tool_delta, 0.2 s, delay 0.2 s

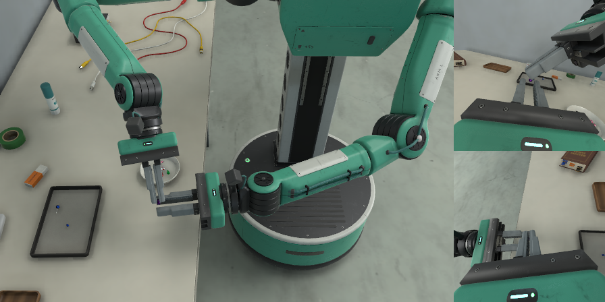R -138 705 510, 16 71 -69, -97 -1 -24, 4. L -132 737 510, -99 0 -14, -14 0 99, 18. Camera 830, 0 75 67, 100 0 0

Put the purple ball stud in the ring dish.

R483517476500502500496 L500500500500500500500
